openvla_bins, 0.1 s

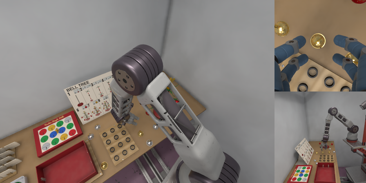R -43 190 921, 18 30 94, 91 31 -28, 46, tips 19 -31 146, 18 31 146, -18 31 146, -18 -31 146. Base. Camera 939, 0 -63 -78

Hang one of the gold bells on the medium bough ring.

127 131 132 129 123 125 92 128 128 128 128 128 128 128 128 128 128 128 128 128 128 128
